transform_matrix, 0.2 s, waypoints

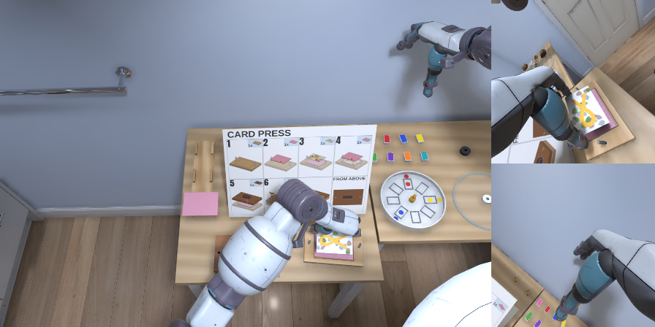R 702 -329 1216, 13 7 -99, 99 5 14, 119, tips 21 -14 152, 30 130 154, 6 130 155. L 448 -89 875, 15 -6 -99, 31 95 -1, 67, tips 21 2 154, 22 -114 156, 9 -56 78. Base. Camera 86 199 1991, 50 -7 -87, -21 -98 -4
right matrix: -0.057 0.989 0.135 0.702 0.996 0.047 0.073 -0.329 0.066 0.138 -0.988 1.216; gripper: 0.119; thumb: 0.021 -0.014 0.152; index: 0.030 0.130 0.154; middle: 0.006 0.130 0.155
left matrix: -0.940 0.307 0.147 0.448 0.301 0.952 -0.057 -0.089 -0.157 -0.009 -0.987 0.875; gripper: 0.067; thumb: 0.021 0.002 0.154; index: 0.022 -0.114 0.156; middle: 0.009 -0.056 0.078
base: 0.000 0.000 0.000

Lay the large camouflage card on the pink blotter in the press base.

right matrix: -0.057 0.989 0.134 0.702 0.996 0.047 0.073 -0.329 0.066 0.138 -0.988 1.216
left matrix: -0.935 0.315 0.162 0.447 0.312 0.949 -0.043 -0.092 -0.167 0.011 -0.986 0.861; gripper: 0.052; thumb: 0.021 -0.003 0.155; index: 0.022 -0.108 0.157
